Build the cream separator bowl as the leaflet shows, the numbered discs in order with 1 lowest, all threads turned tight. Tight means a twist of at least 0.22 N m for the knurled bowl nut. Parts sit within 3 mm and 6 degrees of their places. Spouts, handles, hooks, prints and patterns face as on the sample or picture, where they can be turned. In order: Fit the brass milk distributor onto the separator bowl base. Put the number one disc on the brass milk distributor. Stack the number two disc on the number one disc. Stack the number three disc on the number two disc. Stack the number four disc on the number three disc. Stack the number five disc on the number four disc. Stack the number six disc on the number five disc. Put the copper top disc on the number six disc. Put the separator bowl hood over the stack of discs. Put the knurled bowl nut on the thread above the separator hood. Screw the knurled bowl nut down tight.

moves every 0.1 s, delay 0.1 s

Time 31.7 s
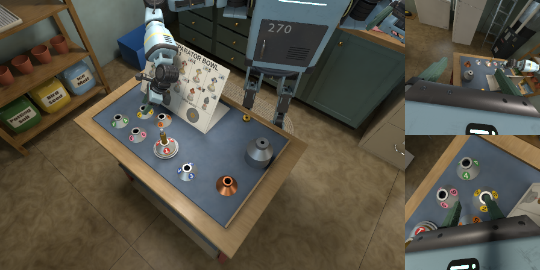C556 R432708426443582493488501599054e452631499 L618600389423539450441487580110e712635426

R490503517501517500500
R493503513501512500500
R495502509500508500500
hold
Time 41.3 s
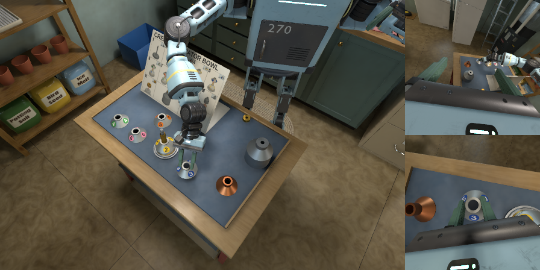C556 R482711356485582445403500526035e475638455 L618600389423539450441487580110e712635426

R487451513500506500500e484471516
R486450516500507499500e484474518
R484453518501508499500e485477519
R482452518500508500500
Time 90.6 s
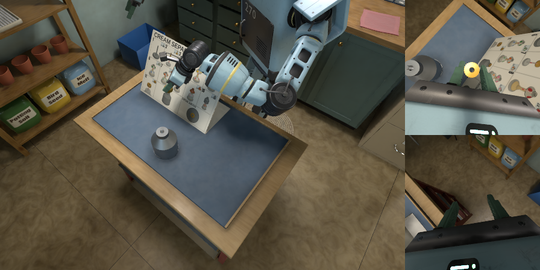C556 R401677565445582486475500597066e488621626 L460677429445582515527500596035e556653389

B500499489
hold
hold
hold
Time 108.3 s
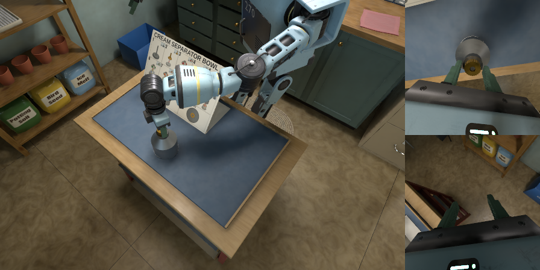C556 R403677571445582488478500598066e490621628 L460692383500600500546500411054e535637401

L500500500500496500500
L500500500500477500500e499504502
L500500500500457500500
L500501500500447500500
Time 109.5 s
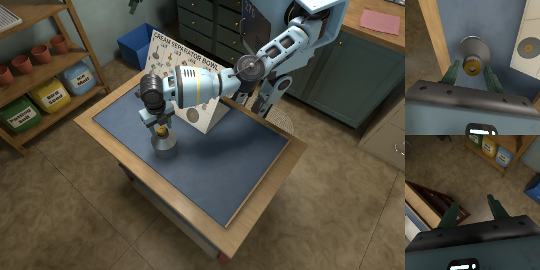C556 R403677570445583488478500598066e490621628 L460692383500600499576500565054e534639402

L500500500500445500500
L500500500500445500500
L500500500500445500500e499505501
L500500500500445500500
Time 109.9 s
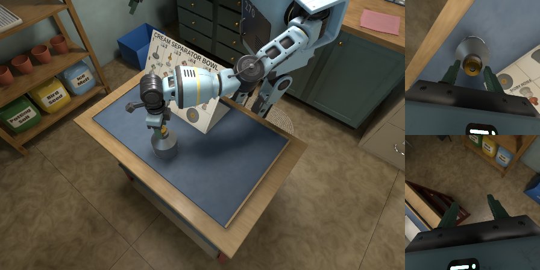C556 R403677570445582488478500598066e490621628 L460692383500600499492501600054e534640403

L500501500500445500500
L500499500500445500500
L500500500500445500500
L500500500500445500500
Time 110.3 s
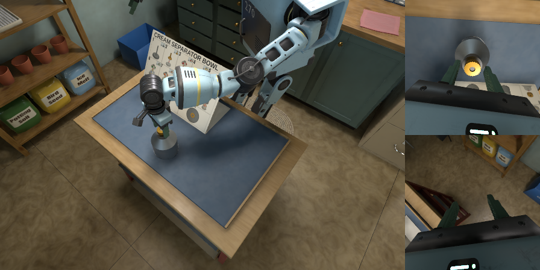C556 R403677570445582488478500598066e490621628 L460692383500600500428501569054e534641403

L500500500500447500500
L500500500500457500500
L500500500500469500500
L500500500500483499500
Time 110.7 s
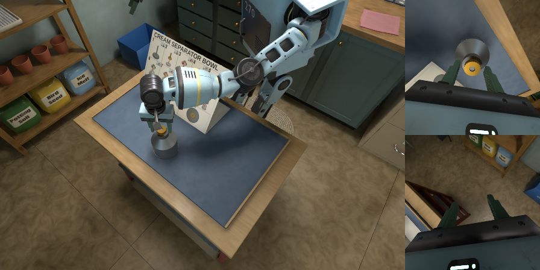C556 R403677571445582488478500598066e490621628 L460692383500600500400500500054e534642403

hold
hold
L500500500500501500460
L500500500500500500460
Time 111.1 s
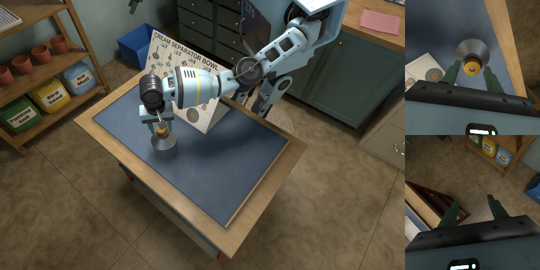C556 R403677571445583488478500598066e490621628 L460692383501600500401501485054e533641404

L500500500500500500460
L500500500500500500462
L500500500500504501500
L500500500500523501500
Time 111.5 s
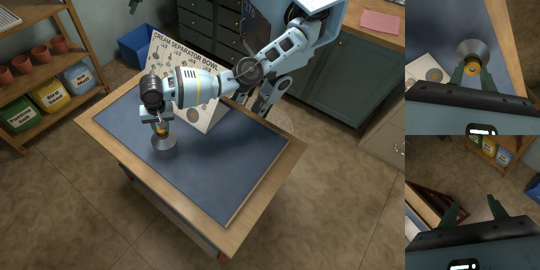C556 R403677570445582488478500598066e490621628 L460692383501600500401501485035e533641404

L500500500500544500500
L500500500500553500500
L500500500500555500500
L500500500500555500500
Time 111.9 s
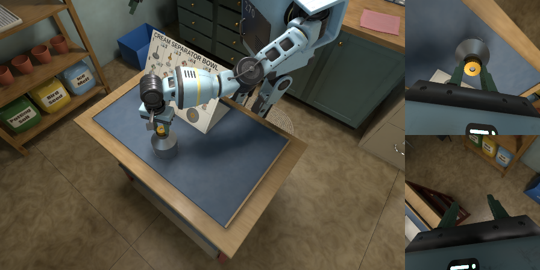C556 R403677570445582488478500598066e490621628 L460692383501600500408501539035e534641403

L500500500500555500500
L500500500500555500500
L500500500500555500500
L500500500500555500500
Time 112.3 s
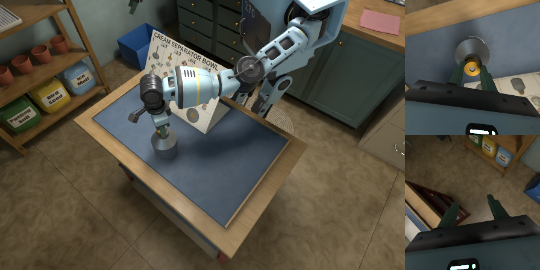C556 R403677571445583488478500598066e490621628 L460692383501600499467501594035e534640402

L500500500500555500500
L500500500500555500500
L500500500500555500500
L500500500500555500500
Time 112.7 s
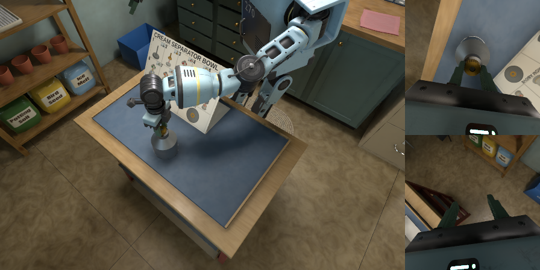C556 R403677571445582488478500598066e490621628 L460692383500600499548501588035e534639402

L500500500500555500500e500502500
L500500500500555500500
L500500500500555500500
L500500500500556500500
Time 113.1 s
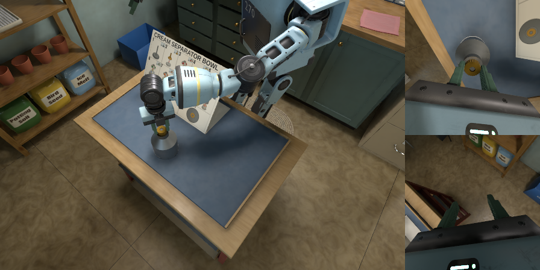C556 R403677571445583488478500598066e490621628 L460692383500600499599500513035e535639401

L500500500500556500500
L500500500500555500500
L500500500500553500500
L499500500500543500500
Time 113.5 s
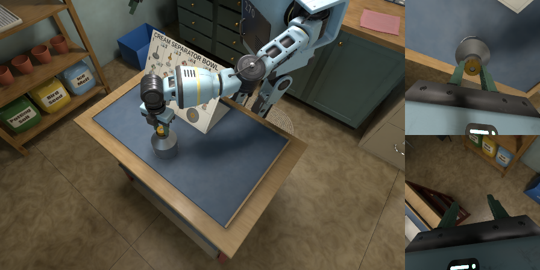C556 R403677570445582488478500598066e490621628 L460692383500600499583500444035e535638401

L499500500500531500500
L499500500500517500500
hold
hold
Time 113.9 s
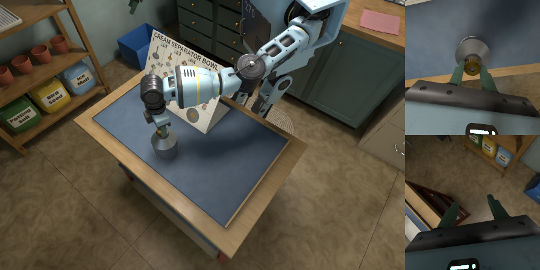C556 R403677571445582488478500598066e490621628 L460692383500600500547499412035e535637401

L500500500500500500520
hold
hold
hold
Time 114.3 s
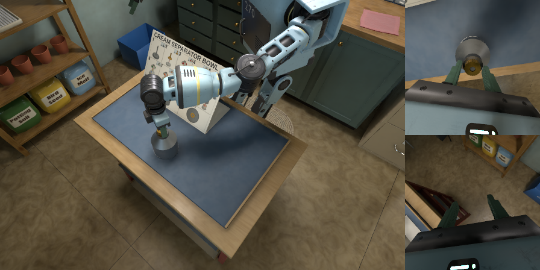C556 R403677571445582488478500598066e490621628 L460692383500600500546500411053e535637401

L500500500500496500500
L500501500500478500500
L500501500500458500500
L500500500500449500500
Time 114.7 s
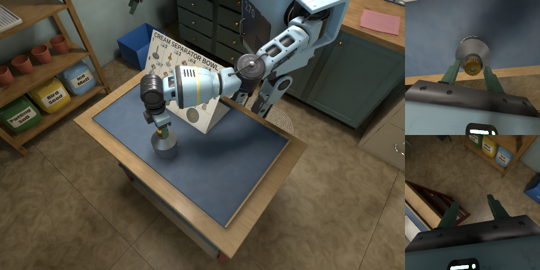C556 R403677571445582488478500598066e490621628 L460692383500600500558500419055e535638401

L500500500500447500500
L500500500500447500500
L500500500500447500500
L500500500500448500500
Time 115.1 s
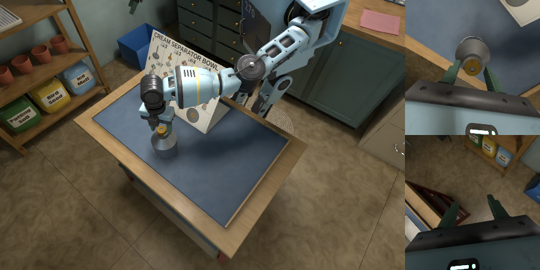C556 R403677571445583488478500598066e490621628 L460692383500600499600500494055e535638401

L500500500500448500500
L500500500500447500500
L500500500500447500500e499505502
L500500500500447500500
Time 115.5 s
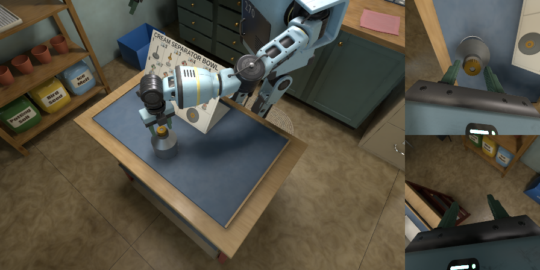C556 R403677570445582488478500598066e490621628 L460692383500600499581500559055e534638402

L500500500500447500500
L500500500500447500500
L500500500500447500500
L500500500500448500500
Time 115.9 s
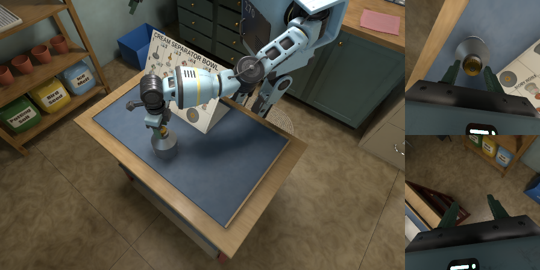C556 R403677570445582488478500598066e490621628 L460692383501600500513500599055e534640402

L500500500500448500500
L500500500500447500500
L500500500500447500500
L500500500500447500500
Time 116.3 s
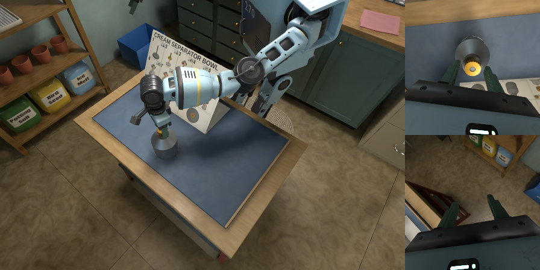C556 R403677570445583488478500598066e490621628 L460692383500600500438500579055e534641402

L500500500500448499500
L500500500500448499500
L499500500500447500500
L500500500500447500500
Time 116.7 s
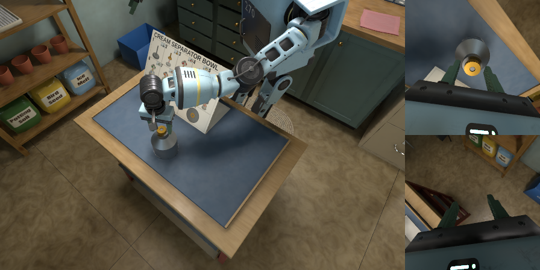C556 R403677571445582488478500598066e490621628 L460692383501600500401501511055e534641403

L500500500500447500500
L500500500500447500500e500506502
L500500500500449500500
L500500500500459500500
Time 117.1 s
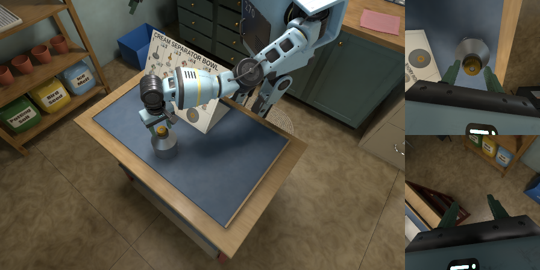C556 R403677570445582488478500598066e490621628 L460692383500600500423500436055e534643404

L500500500500470500500
L500501500500484499500
hold
hold
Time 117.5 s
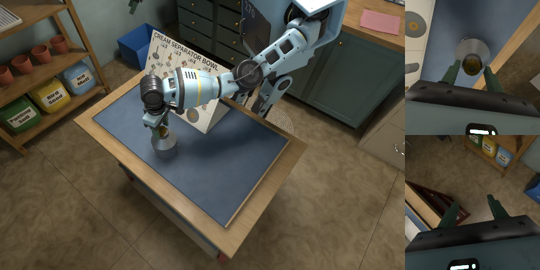C556 R403677570445582488478500598066e490621628 L460692383501600500460500408055e533643404

L500500500500500500460
L500500500500500501460
L500499500500500501460
L501500500500500500463
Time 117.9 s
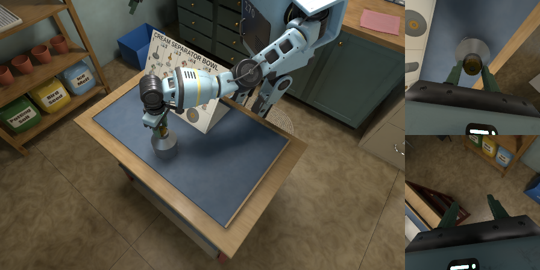C556 R403677571445582488478500598066e490621628 L460692383500600500461500408037e533643404

hold
hold
L500500500500521500500
L500500500500543500500
L500500499500550500500
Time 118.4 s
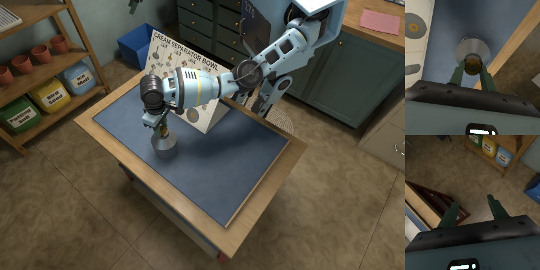C556 R403677571445582488478500598066e490621628 L460692383500600500450500414035e534643404

L500500499500550500500
L500500499499551500500
L500500499499551500500
L500500499500551500500
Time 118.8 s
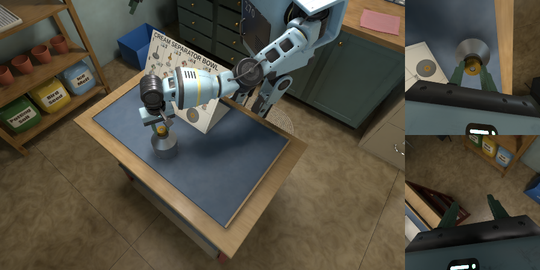C556 R403677571445582488478500598066e490621628 L460692383501600500404501473035e534642403

L500500499500551500500
L500500499500551500500
L500500500500551500500
L499500500500550500500
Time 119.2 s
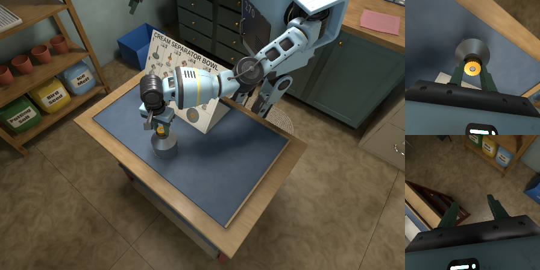C556 R403677571445582488478500598066e490621628 L460692383501600500412501547035e534641403

L499500500500550500500
L499500500500551500500
L499500500500551500500
L499500500500551501500
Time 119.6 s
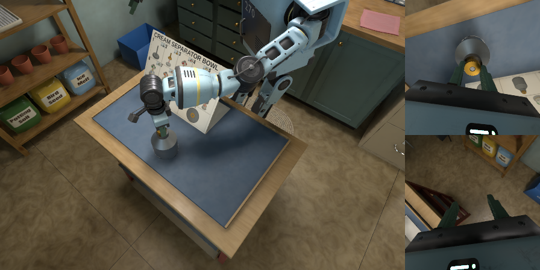C556 R403677570445582488478500598066e490621628 L460692383501600499469501595035e534640403

L499500500500551501500
L499500500500551500500
L499500500500551500500
L499500500500551500500
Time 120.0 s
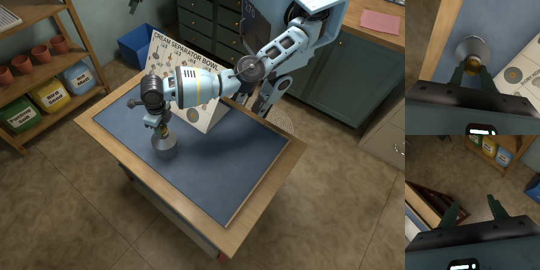C556 R403677570445582488478500598066e490621628 L460692383501600499544501590035e534639402

L499500501500551500500
L499500501500551500500
L499500501501549500500
L500500501500540500500
